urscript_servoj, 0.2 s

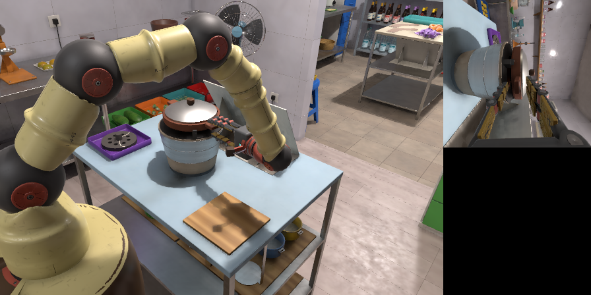R joints 17 39 33 79 81 89 -63, 652 101 1024, 15 98 -9, 1 9 100, 44. Torso joints 267. Base. Camera -98 -590 1569, 64 57 -52, 67 -74 1
servoj([0.2905, 0.6859, 0.5807, 1.3847, 1.4083, 1.5531, -1.0952])
rq_move(170)
set_torso([0.267])
set_base([0.000, 0.000, 0.0000])

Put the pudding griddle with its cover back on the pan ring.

servoj([0.3290, 0.6970, 0.5751, 1.3701, 1.3731, 1.5733, -1.0893])
set_base([0.000, 0.000, -0.0001])
